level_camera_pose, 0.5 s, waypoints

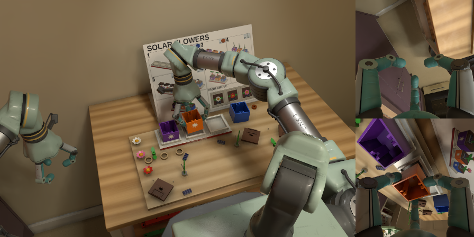R 25 762 727, 16 97 -17, 71 1 71, 55, tips 0 -39 144, 24 14 132, -35 20 144. L -366 700 477, 0 100 0, 91 0 42, 42, tips 0 29 132, 25 -14 132, -25 -14 132. Base. Camera 847, -2 73 69, 100 3 0
R506690432516597483571501571055t500500500i500500500m500500500 L409675369500600500591500542042t500500500i500500500m500500500 B500500500

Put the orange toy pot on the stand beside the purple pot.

R506693432517597483571500571040t500511497i494496497m515489495 Lt500500499
